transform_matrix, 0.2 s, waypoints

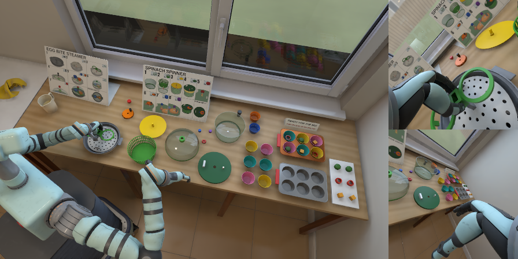R 421 -431 281, 0 0 -100, 77 -64 0, 81, tips 13 -10 103, 18 89 104, 3 90 105. L 449 143 97, 1 -1 -100, -93 -37 -1, 26, tips 12 -19 104, 18 -57 105, 4 -58 105. Base. Camera 144 -679 1354, 44 27 -86, 57 -82 3
right matrix: 0.643 0.766 -0.002 0.421 0.766 -0.643 -0.005 -0.431 -0.005 0.001 -1.000 0.281; gripper: 0.081; thumb: 0.013 -0.010 0.103; index: 0.018 0.089 0.104; middle: 0.003 0.090 0.105
left matrix: 0.371 -0.928 0.014 0.449 -0.928 -0.372 -0.011 0.143 0.016 -0.009 -1.000 0.097; gripper: 0.026; thumb: 0.012 -0.019 0.104; index: 0.018 -0.057 0.105; middle: 0.004 -0.058 0.105
base: 0.000 0.000 0.000

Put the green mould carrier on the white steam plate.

right matrix: 0.643 0.766 -0.002 0.421 0.766 -0.643 -0.005 -0.431 -0.005 0.002 -1.000 0.281
left matrix: 0.372 -0.928 0.014 0.449 -0.928 -0.372 -0.011 0.143 0.016 -0.009 -1.000 0.091; gripper: 0.011; thumb: 0.013 -0.035 0.100; index: 0.018 -0.048 0.102; middle: 0.003 -0.052 0.103
